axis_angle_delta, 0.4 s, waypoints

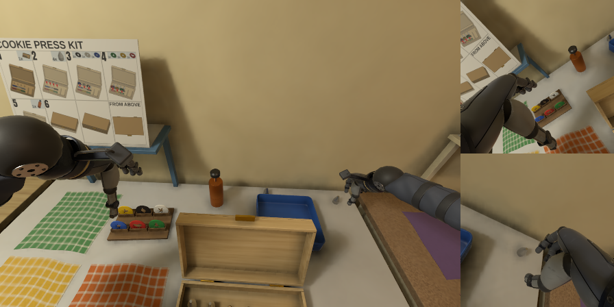R 637 -433 100, -1 1 -100, 97 -22 -1, 28, tips 15 17 125, 15 76 126, 6 43 74, -10 40 66, -22 39 59. L 427 241 354, 0 0 -100, -100 0 0, 96, tips 15 12 123, 21 -106 124, 4 -106 125, -12 -107 122, -28 -104 102. Base. Head 1 38. Camera 136 2 689, 79 2 -62, 3 -100 0

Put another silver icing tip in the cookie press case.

right position: 4.9 -0.1 -3.5; rotation: -0.30 -0.23 -0.92 2.1; gripper: 2.8; thumb: 0.0 0.0 0.0; index: 0.0 0.1 0.0; middle: 0.0 0.0 0.0; ring: 0.0 0.0 0.0; little: 0.0 0.0 0.0
left position: 0.0 0.0 0.0; rotation: -0.64 0.74 -0.19 0.1
